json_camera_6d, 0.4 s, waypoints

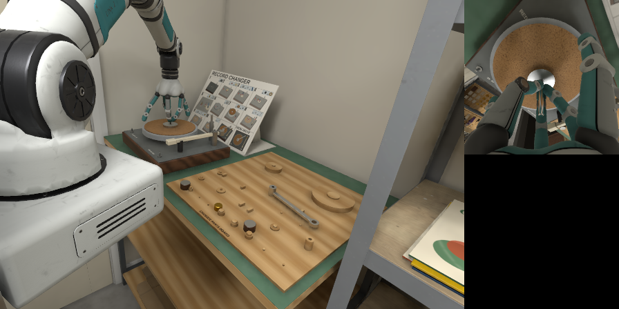R -235 -140 1031, -8 91 41, 60 37 -71, 0, tips 0 -7 145, 90 -29 145, 5 6 146, -6 7 146, -91 -30 145. Base. Camera 436, 8 -91 -41
{"arm": {"position": [-0.235, -0.140, 1.031], "rotation": [0.797, -0.187, 0.574, 0.598, 0.374, -0.709], "gripper": 0.000, "thumb": [0.000, -0.007, 0.145], "index": [0.090, -0.029, 0.145], "middle": [0.005, 0.006, 0.146], "ring": [-0.006, 0.007, 0.146], "little": [-0.091, -0.030, 0.145]}, "base": [0.000, 0.000, 0.000]}

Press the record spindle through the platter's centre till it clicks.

{"arm": {"position": [-0.235, -0.134, 1.032], "rotation": [0.792, -0.193, 0.579, 0.605, 0.371, -0.704], "gripper": 0.021, "thumb": [0.000, 0.019, 0.123], "index": [0.089, -0.029, 0.145], "middle": [-0.011, -0.015, 0.126], "ring": [0.011, -0.017, 0.123], "little": [-0.091, -0.030, 0.145]}, "base": [0.000, -0.001, 0.000]}
